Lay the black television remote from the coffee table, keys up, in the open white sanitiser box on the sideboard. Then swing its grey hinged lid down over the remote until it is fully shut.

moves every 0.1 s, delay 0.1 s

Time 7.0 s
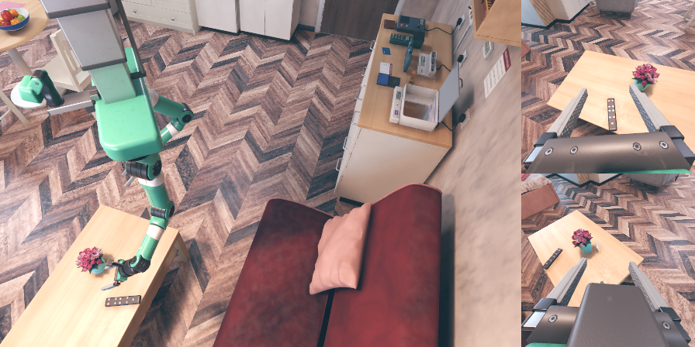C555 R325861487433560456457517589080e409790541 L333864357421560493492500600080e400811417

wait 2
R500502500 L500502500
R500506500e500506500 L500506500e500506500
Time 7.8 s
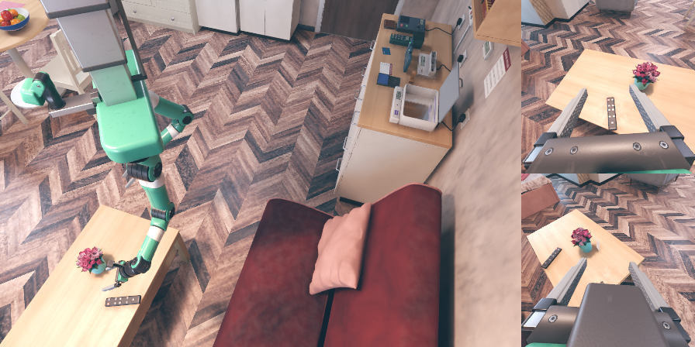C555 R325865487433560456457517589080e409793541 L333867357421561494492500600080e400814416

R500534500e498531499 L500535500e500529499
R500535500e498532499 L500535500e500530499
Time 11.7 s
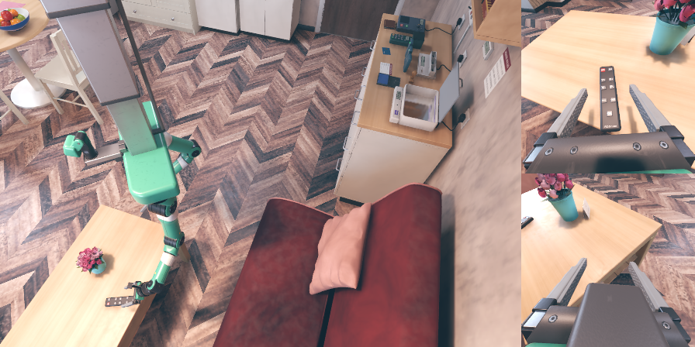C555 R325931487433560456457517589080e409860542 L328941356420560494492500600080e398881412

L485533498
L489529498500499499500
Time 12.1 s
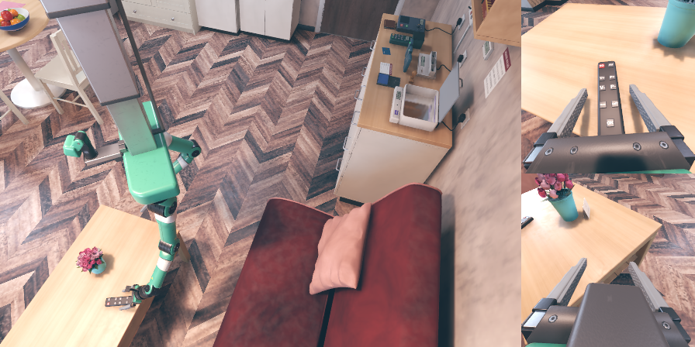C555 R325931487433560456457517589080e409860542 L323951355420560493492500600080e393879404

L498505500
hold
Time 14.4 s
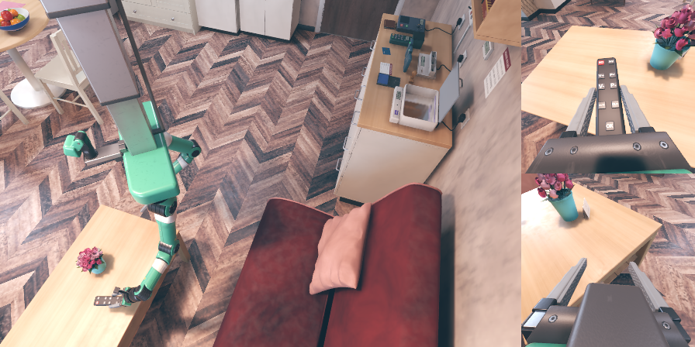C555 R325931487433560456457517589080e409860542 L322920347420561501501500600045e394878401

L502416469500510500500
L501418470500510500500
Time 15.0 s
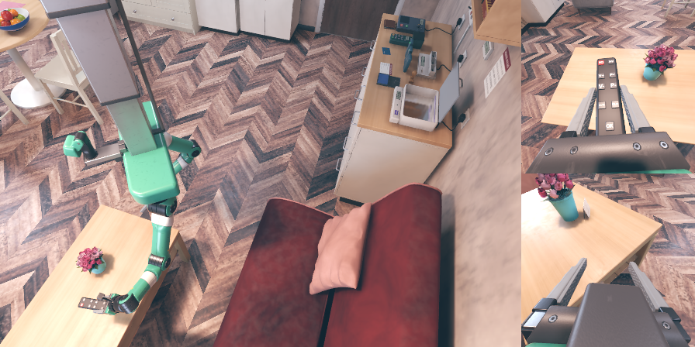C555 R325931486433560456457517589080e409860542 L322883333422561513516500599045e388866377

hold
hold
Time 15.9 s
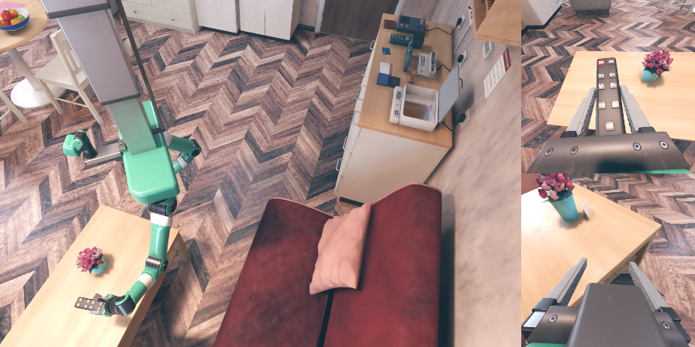C555 R325929487433560456457517589080e409859542 L323878332422561514517500599045e388865375

R500474500e500474500 L500473500e500474500
R500468500e501470501 L500468500e500470499
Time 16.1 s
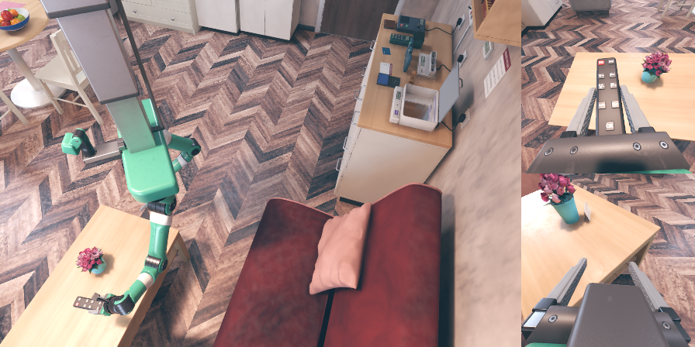C555 R325926487433560456457517589080e409856542 L323875332422561514517500599045e388862375

R500465500e502468501 L500464500e500468498
R500464500e502468501 L500464500e500468498
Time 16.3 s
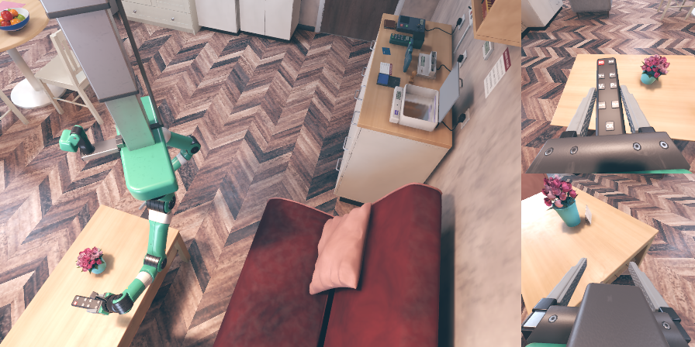C555 R325921487433560456457517589080e409852542 L323870332422561514517500599045e388858375

R500467500e501469500 L500466499e500469499
R500469500e500470500 L500468499e500469499
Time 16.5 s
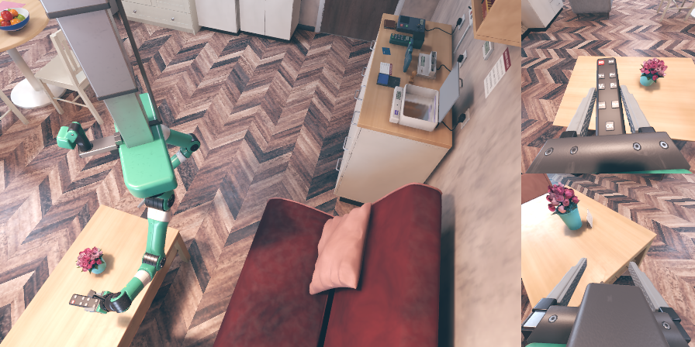C555 R325916487433560456457517589080e410847542 L323865332422561514517500599045e388853375

R499469500e500470500 L500469500e500470500
R499470500e499470500 L500470500e500470500
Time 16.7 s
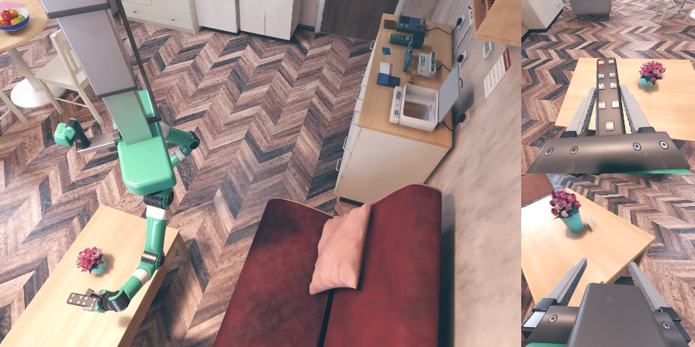C555 R325911487433560456457517589080e410843542 L323860332422561514517500599045e387848375

R499470500e500470500 L500470500e500470500
R500471500e500470500 L500471500e500470500
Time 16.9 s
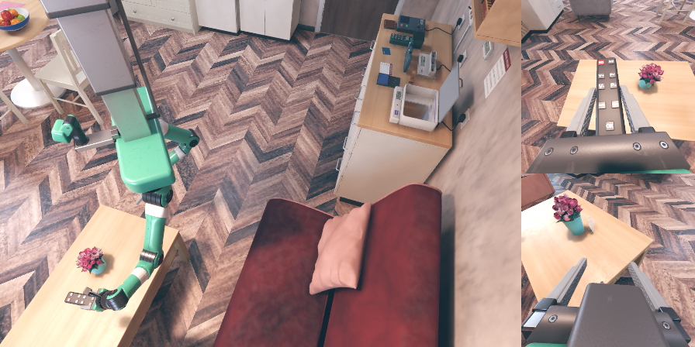C555 R325905487433560456457517589080e410836542 L323854332422561514517500599045e387841375

R500470500e500470500 L500470500e500470500
R500470500e500470500 L500470500e500470500
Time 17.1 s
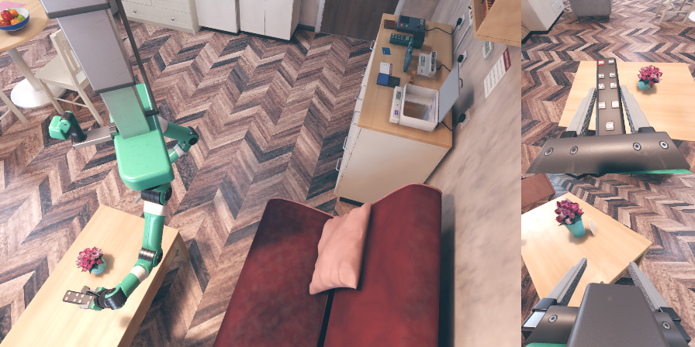C555 R325902487433560456457517589080e410834542 L323851332422561514517500599045e387839375

R500471500e500470500 L500470500e500470500
R500470500e500470500 L500469500e500470500
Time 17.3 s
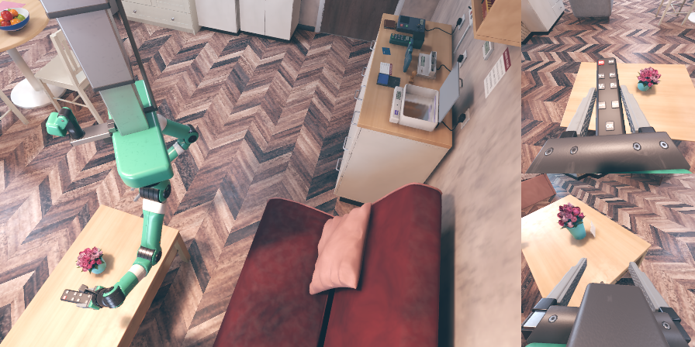C555 R325898487433560456457517589080e410829542 L323847332422561514517500599045e387835375

R500471500e500470500 L500470500e500470500
R500469500e500470500 L500469500e500470500
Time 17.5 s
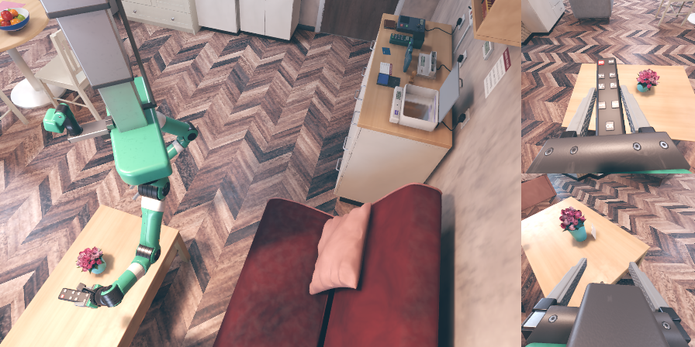C555 R325893487433560456457517589080e410825542 L323842332422561514517500599045e387830375

R500470500e500470500 L500470500e500470500
R500470500e500470500 L500470500e500470500
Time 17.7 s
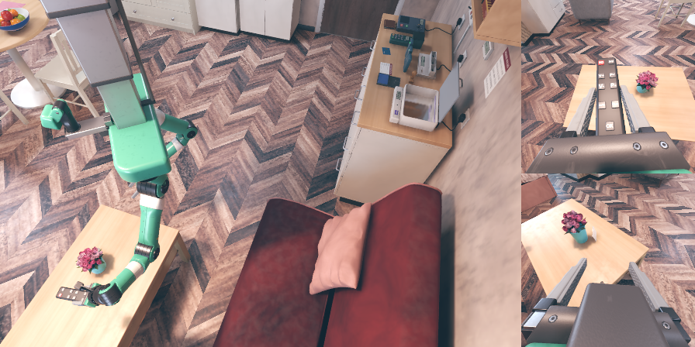C555 R325889487433560456457517589080e410820542 L323838332422561514517500599045e387826375

R500470500e500470500 L500470499e500470500
R500470500e500470500 L500470499e500470500
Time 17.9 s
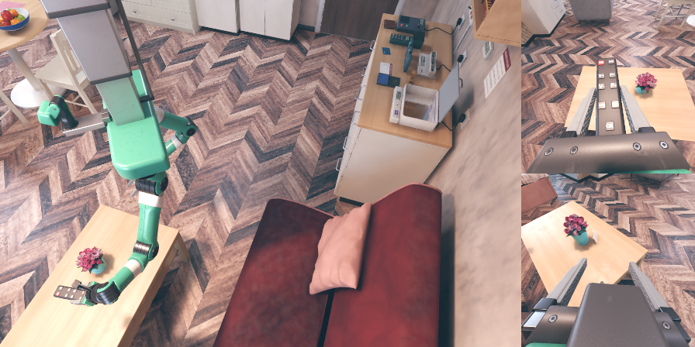C555 R325884487433560456457517589080e410816542 L323833332422561514517500599045e387821375

R500471500e500471499 L500471499e500470500
R500471500e500471500 L500470500e500470500
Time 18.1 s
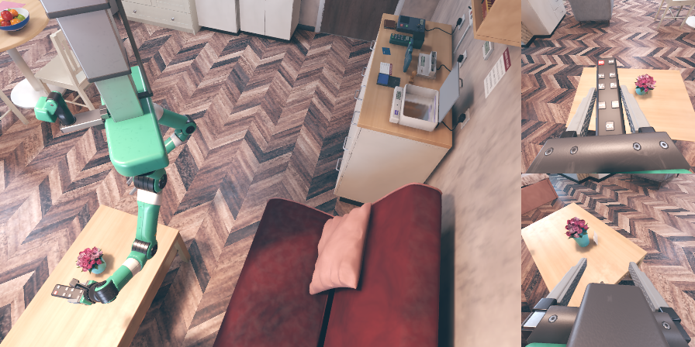C555 R325880487433560456457517589080e410811542 L323829332422561514517500599045e387817375

R500471500e500471499 L500470500e500471500
R499471500e499471500 L500471500e500471500
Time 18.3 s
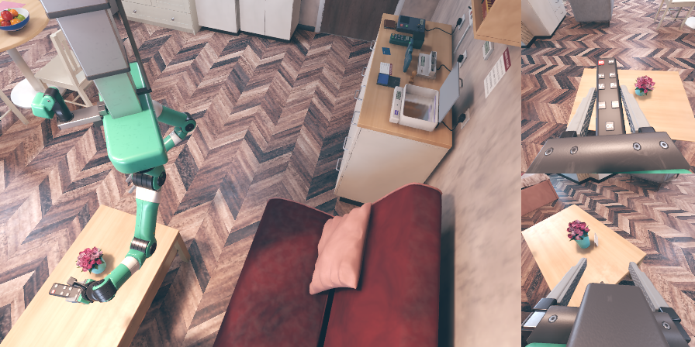C555 R325875487433560456457517589080e410807542 L323824332422561514517500599045e387812375

R499471500e500471500 L500471500e500471500
R499471500e500471500 L500471500e500471500
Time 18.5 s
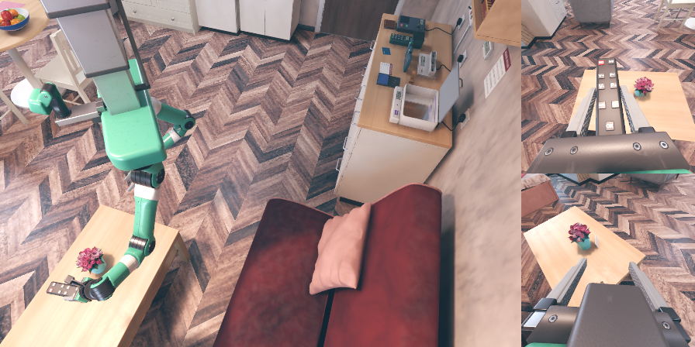C555 R325871487433560456457517589080e410802542 L323820332422561514517500599045e387808375

R500473500e499472499 L500473500e500471501
R500477500e498473498 L500476500e501472502
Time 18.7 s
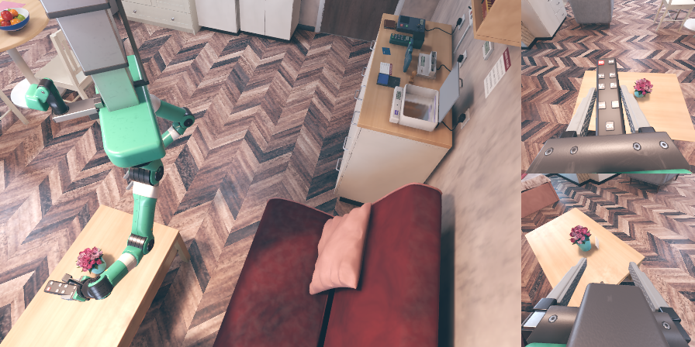C555 R325867487433560456457517589080e410798542 L323816332422561514517500599045e387804375

R500482500e498478498 L500482500e501477502
R500488500e498485499 L500488500e501485502
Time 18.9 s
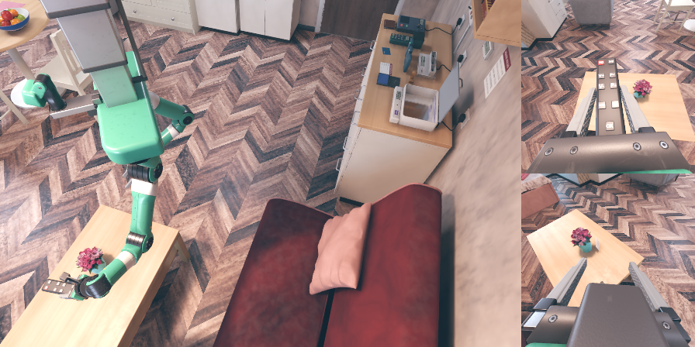C555 R325863487433560456457517589080e410794542 L323812332422561514517500599045e388799375

hold
hold
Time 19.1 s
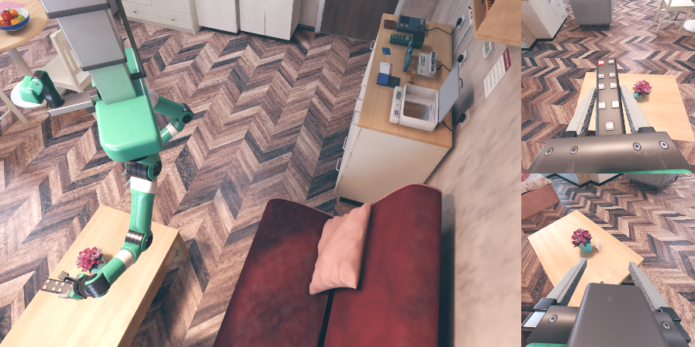C555 R325861487433560456457517589080e409791542 L323810332422561514517500599045e388796375

hold
hold
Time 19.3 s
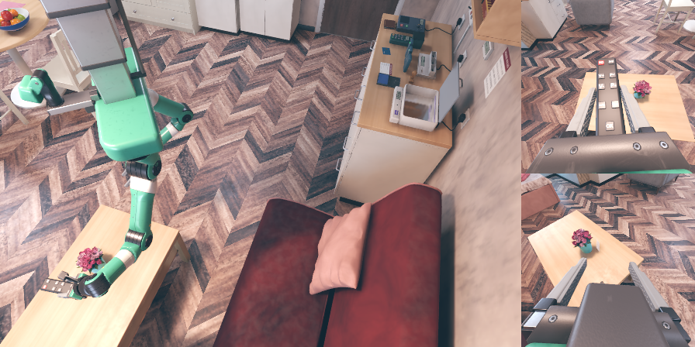C555 R325861487433560456457517589080e409790542 L323810332422561514517500599045e388796376

B498500501
B494500505
B486500510
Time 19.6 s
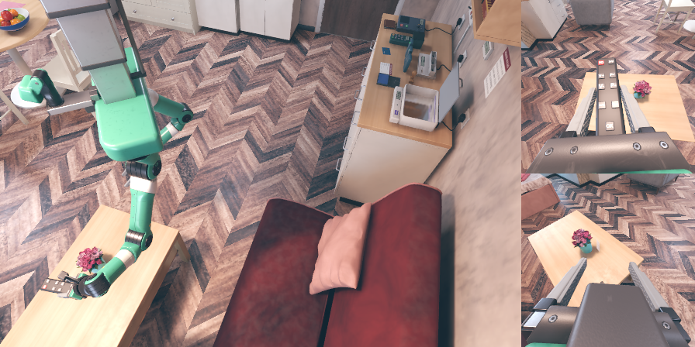C555 R325861487433560456457517589080e410790542 L323810332422561514517500599045e389796376

B478500515
B470500519
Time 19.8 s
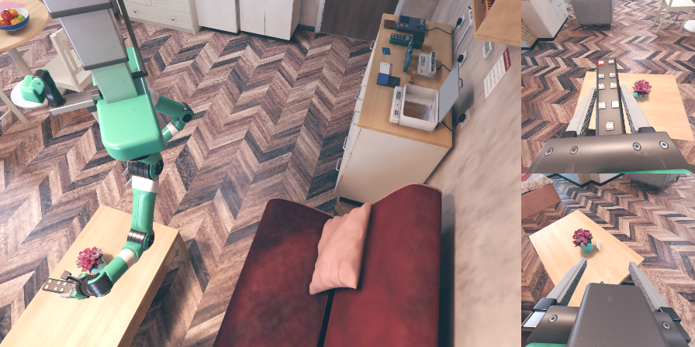C555 R326861487434560455456517588080e410790543 L326810332422561513516500599045e391796376

B463499524
B457499529
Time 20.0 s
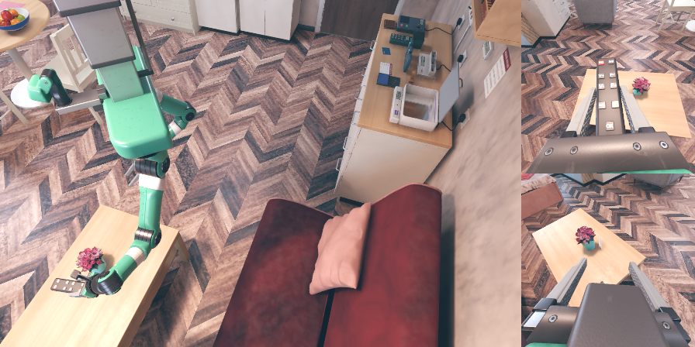C555 R331861487435560454454517587080e414790546 L335810333421561511513500599045e399796379

B450498534
B445498538
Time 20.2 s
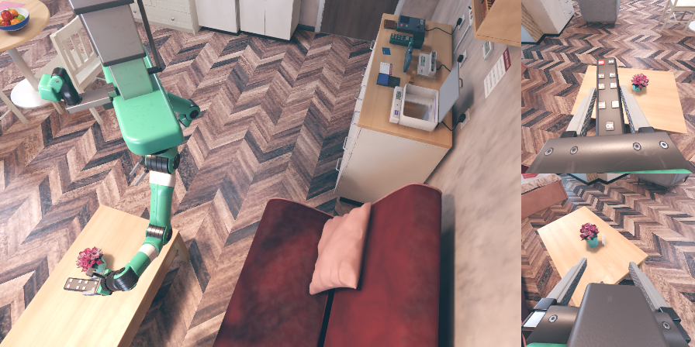C555 R338861488437560451450517585080e418790550 L348810334421561508510500600045e410796383

B439498541
B435498544
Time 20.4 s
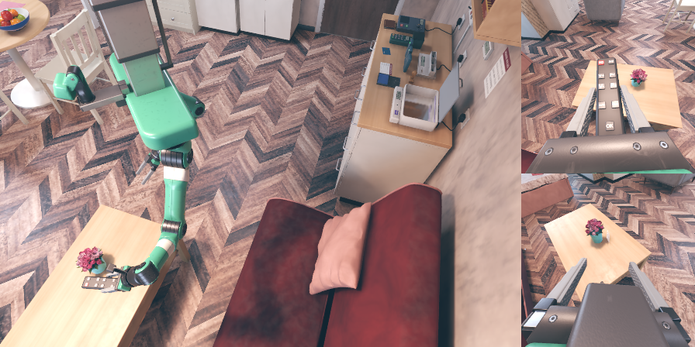C555 R347861490439560448446517582080e424790556 L365810337421561503504500600045e424796388

B431497547
B428496549
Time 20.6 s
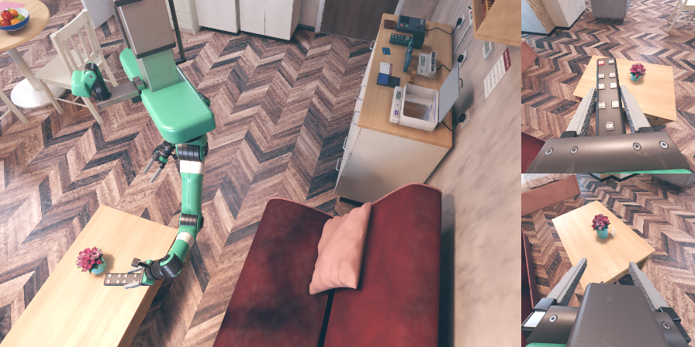C555 R358861493443560444441517579080e431790563 L385810341421561499498500600045e441796396

B425496551
B423496552
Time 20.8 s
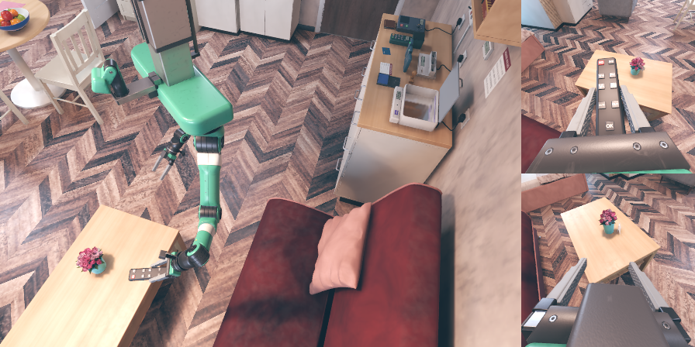C555 R370861497447560441436517575080e437790572 L407810347421561493491500600045e459796406

B422497553
B422497553
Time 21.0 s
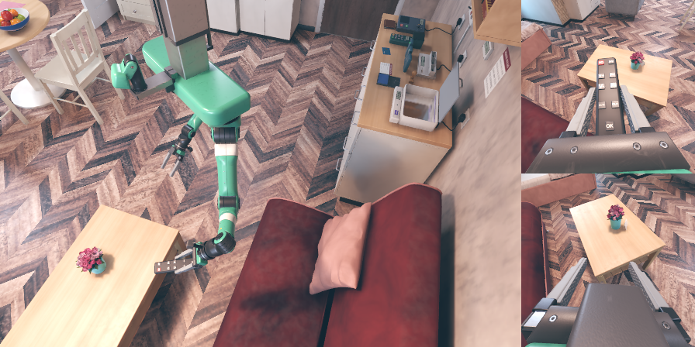C555 R382861502451560437430517570080e443790582 L430810356422561487484500599045e478796418

B423496552
B425496551
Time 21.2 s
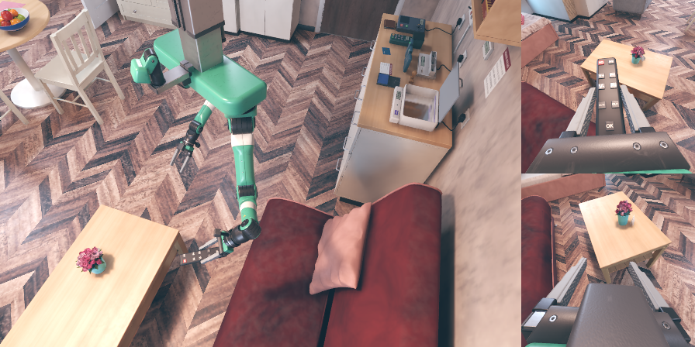C555 R394861508456560433425517564080e449790592 L453810366423561482477500597045e496796431

B427496549
B430497548
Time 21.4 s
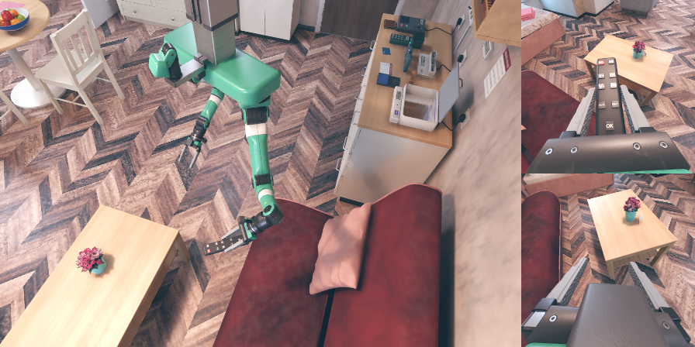C555 R405861515461560430421517559080e454790603 L475810377424561476470500595045e512796446

B433497545
B438498543
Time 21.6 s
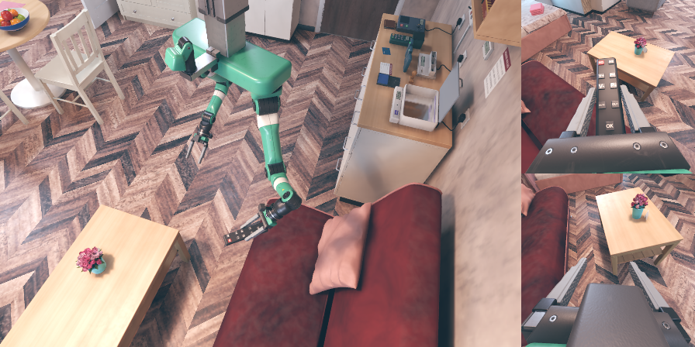C555 R415861522466560428417517553080e458790613 L494810389426561471463500593045e527796460

B443498539
B448499535
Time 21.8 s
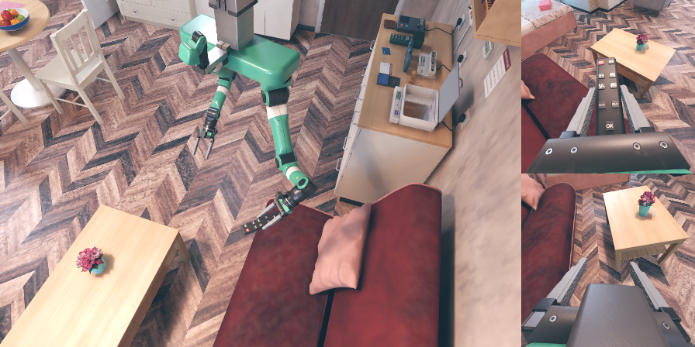C555 R424861529470560426414517548080e461790622 L510810401428561466457500591045e539796474

B454499531
B461499526
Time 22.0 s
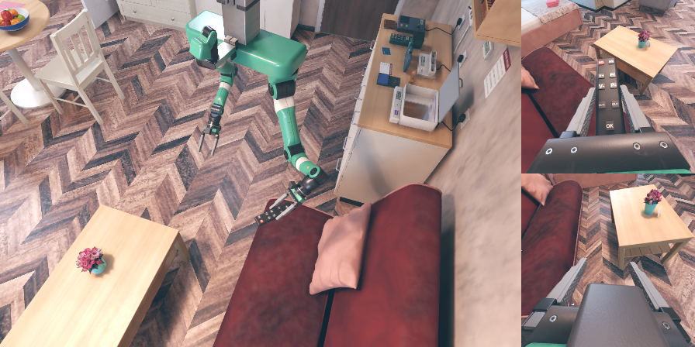C555 R430861535474560424412517544080e463790630 L524810412430561463453500588045e548796486

B468499522
B476499517
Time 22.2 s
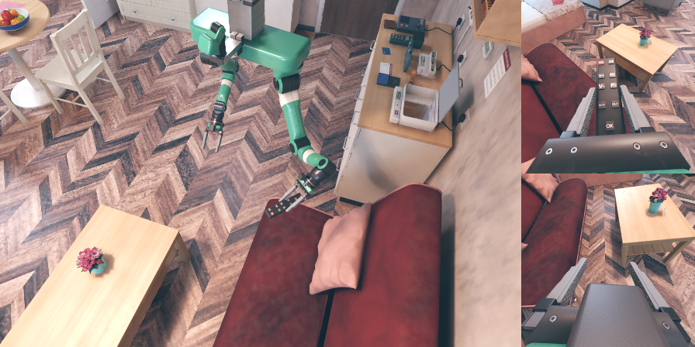C555 R436861540477560423410517540080e464790637 L534810421432561460449500586045e555796496

B483500512
B491500506
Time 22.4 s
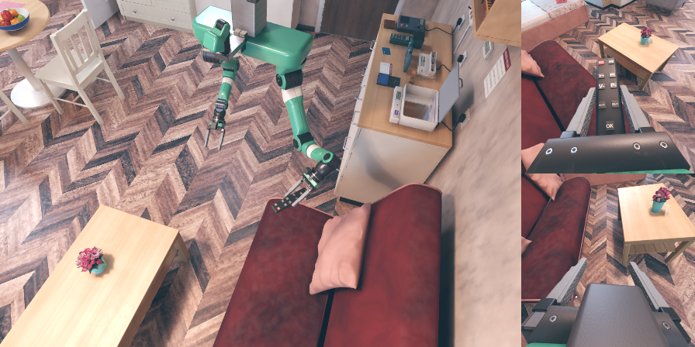C555 R438861544479560423409517538080e464790641 L540810427433561458447500585045e559796502

B496501503
B495504504
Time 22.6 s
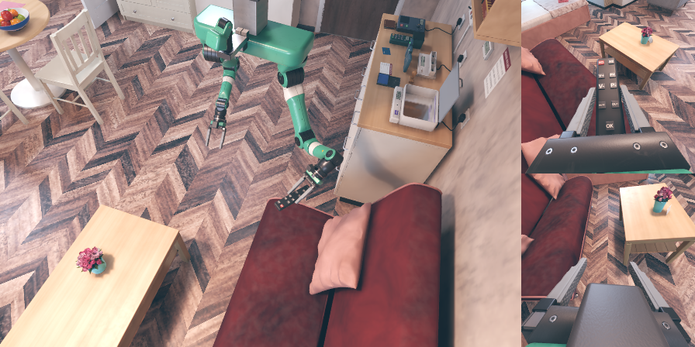C555 R440861545480560423409517537080e465790642 L542810429433561457446500584045e561796505

B490510509
B484515515
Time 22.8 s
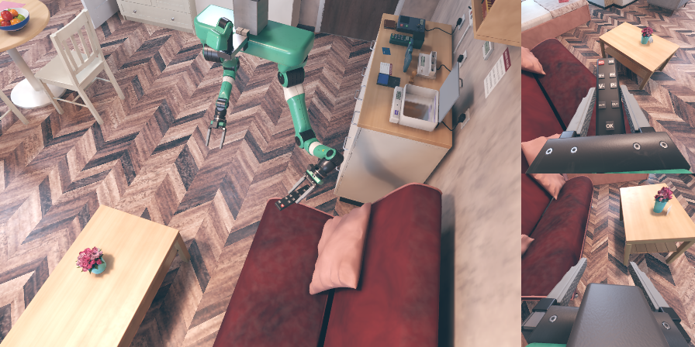C555 R440861545480560422408517536080e465790643 L543810430433561457446500584045e562796506

B478520520
B472524525
